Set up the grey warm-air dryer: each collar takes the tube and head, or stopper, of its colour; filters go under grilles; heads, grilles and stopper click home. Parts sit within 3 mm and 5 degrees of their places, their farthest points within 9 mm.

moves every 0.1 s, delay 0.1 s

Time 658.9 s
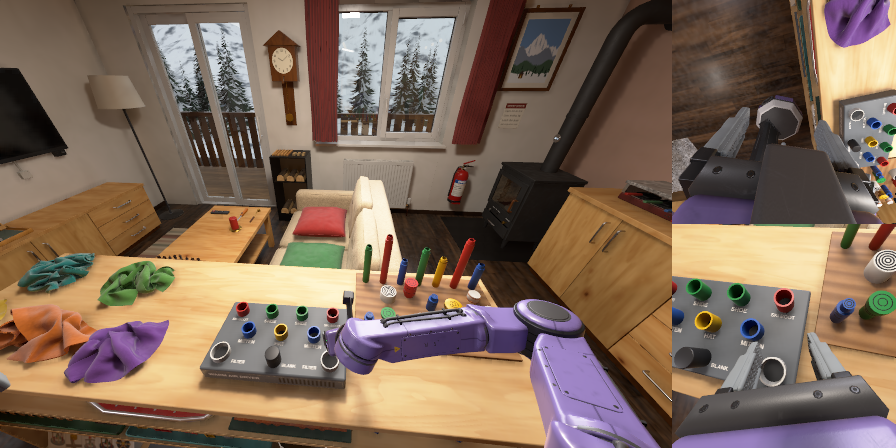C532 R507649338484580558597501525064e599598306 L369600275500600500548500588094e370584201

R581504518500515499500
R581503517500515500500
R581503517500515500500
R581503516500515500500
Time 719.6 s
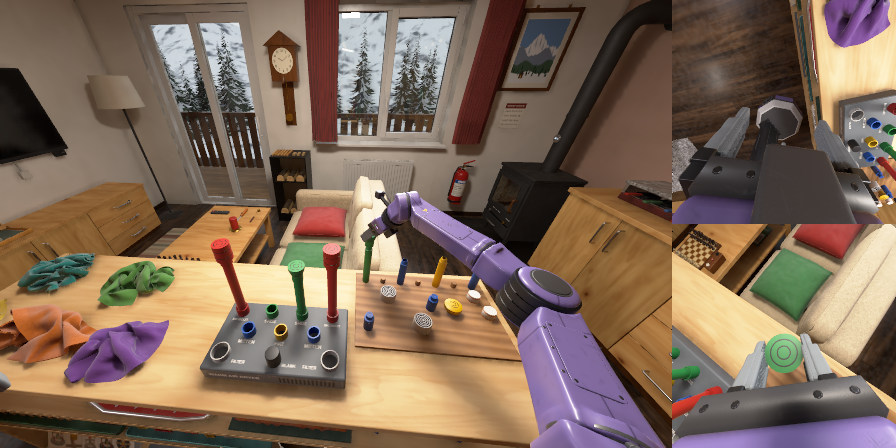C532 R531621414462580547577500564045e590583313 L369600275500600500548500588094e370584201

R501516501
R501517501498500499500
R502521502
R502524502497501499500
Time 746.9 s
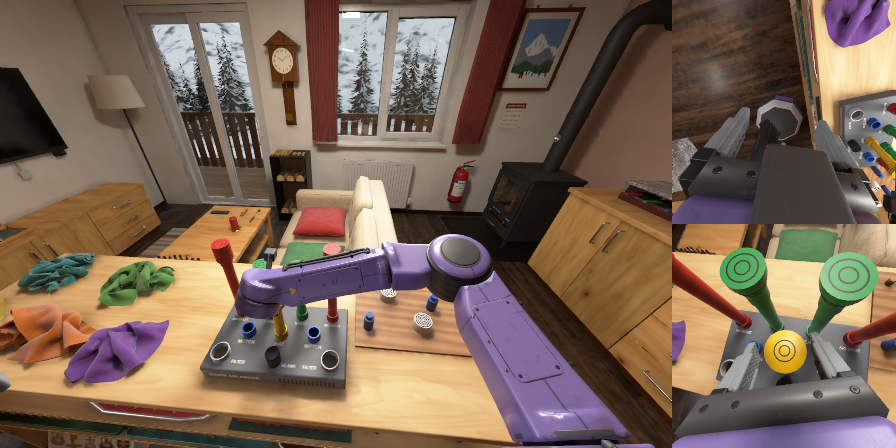C532 R461625347485580558597500526071e552568317 L369600275500600500548500588094e370584201

R532480492500504500500
R549488495500506500500
R562495499500507500500
R572503501500509500500
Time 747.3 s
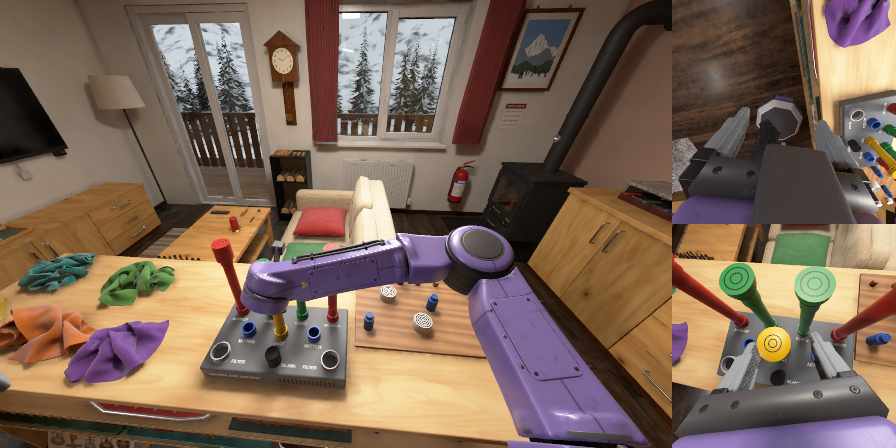C532 R467618345486580559597500524071e560563317 L369600275500600500548500588094e371584201

R576508504500509500500
R577514505500510500500
R576518507499510500500
R575522509499510500500
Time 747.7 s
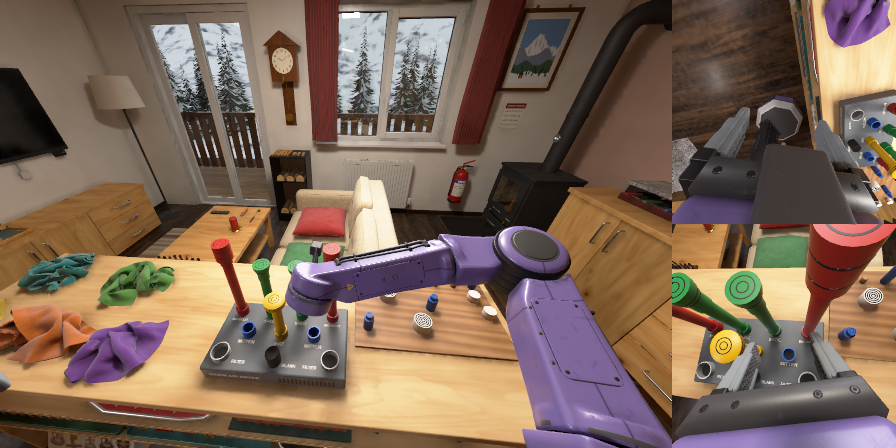C532 R490619346491579560599500515071e578563315 L369600275500600500548500588094e370584201

R574525511499510499500
R573526514500510499500
R572527517500511499500e551522473
R571526520500511500500
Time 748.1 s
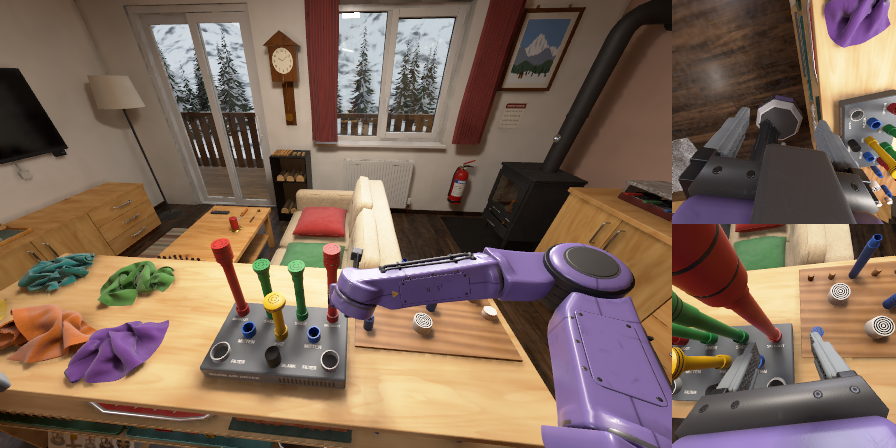C532 R512626349497580560600500505071e596567308 L369600275500600500548500588094e370584201

R570526523500511500500
R570525526500511500500
R569525529500511499500
R569524530500511499500
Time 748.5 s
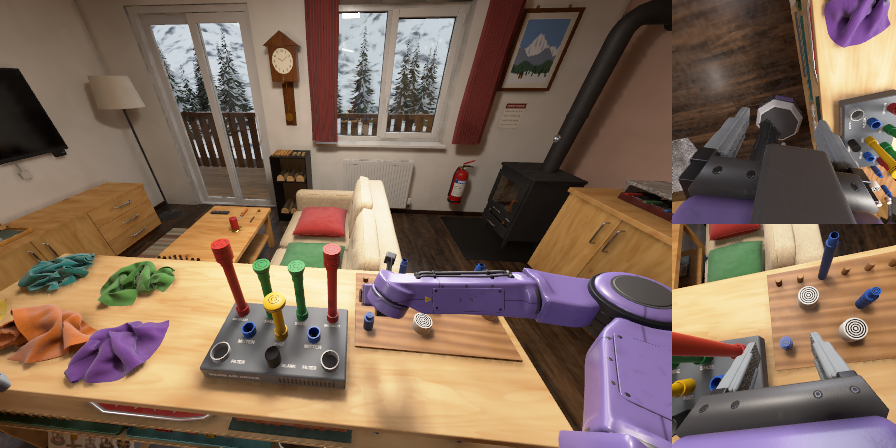C532 R533634356503580560600501493071e610574299 L369600275500600500548500588094e370584201

R568524531500511499500
R568524531500511500500
R568524531500511500500
R568524530500511500500
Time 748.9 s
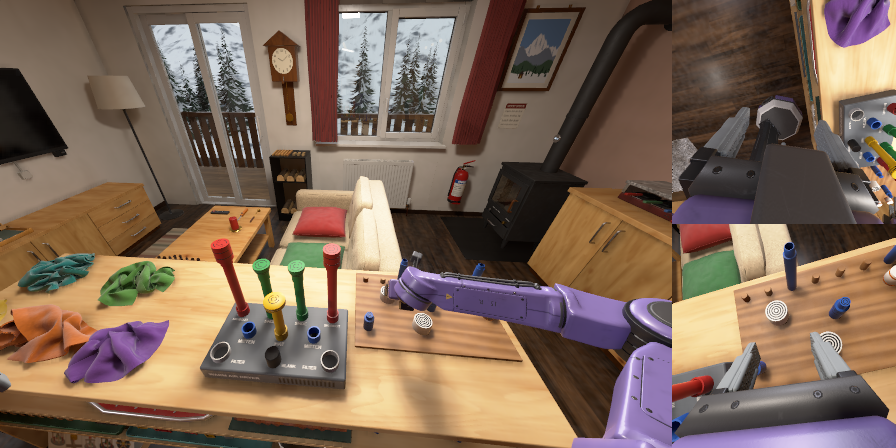C532 R554641365511580559598500482071e618578291 L369600275500600500548500588094e370584201

R568525529500511500500
R565524528500511499500
R560522526500510499500
R550519522500508499500
